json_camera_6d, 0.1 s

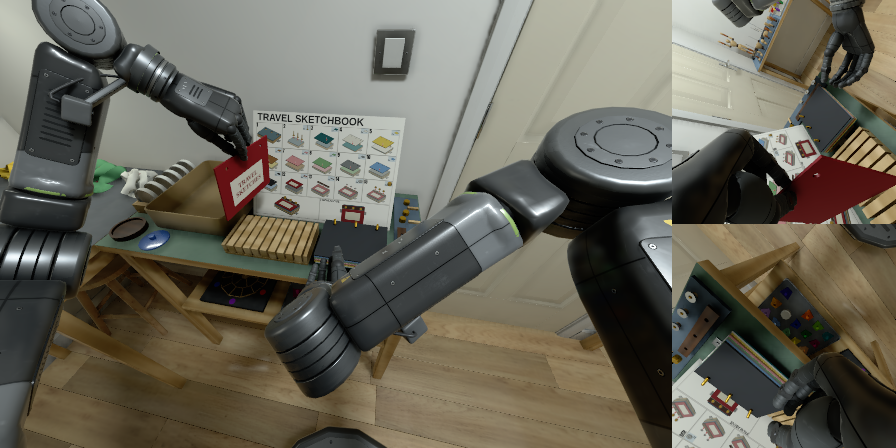R 3 65 429, 5 -64 77, 0 77 64, 13, tips 15 33 125, 21 61 125, 4 60 126, -13 61 122, -28 63 109. L -186 -134 432, 9 38 92, -98 -12 14, 0, tips 14 -40 124, 16 -52 125, 6 -44 63, -10 -41 57, -22 -41 52. Base. Head 4 33. Camera 1260, -1 -73 -68
{"right": {"position": [0.003, 0.065, 0.429], "rotation": [0.999, 0.035, -0.035, -0.005, 0.772, 0.636], "gripper": 0.013, "thumb": [0.015, 0.033, 0.125], "index": [0.021, 0.061, 0.125], "middle": [0.004, 0.060, 0.126], "ring": [-0.013, 0.061, 0.122], "little": [-0.028, 0.063, 0.109]}, "left": {"position": [-0.186, -0.134, 0.432], "rotation": [-0.165, 0.917, -0.363, -0.982, -0.119, 0.145], "gripper": 0.000, "thumb": [0.014, -0.040, 0.124], "index": [0.016, -0.052, 0.125], "middle": [0.006, -0.044, 0.063], "ring": [-0.010, -0.041, 0.057], "little": [-0.022, -0.041, 0.052]}, "base": [0.000, 0.000, 0.000], "head": [0.068, 0.571]}

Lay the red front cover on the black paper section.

{"right": {"position": [-0.007, 0.063, 0.423], "rotation": [0.994, -0.027, 0.104, -0.057, 0.692, 0.720], "gripper": 0.013, "thumb": [0.015, 0.033, 0.125], "index": [0.021, 0.061, 0.125], "middle": [0.004, 0.060, 0.126], "ring": [-0.013, 0.061, 0.122], "little": [-0.028, 0.063, 0.109]}, "left": {"position": [-0.186, -0.152, 0.403], "rotation": [-0.159, 0.910, -0.382, -0.970, -0.071, 0.234], "gripper": 0.000, "thumb": [0.018, -0.055, 0.118], "index": [0.019, -0.038, 0.119], "middle": [0.006, -0.045, 0.063], "ring": [-0.010, -0.042, 0.056], "little": [-0.021, -0.041, 0.052]}, "base": [0.000, 0.000, 0.000], "head": [0.068, 0.572]}
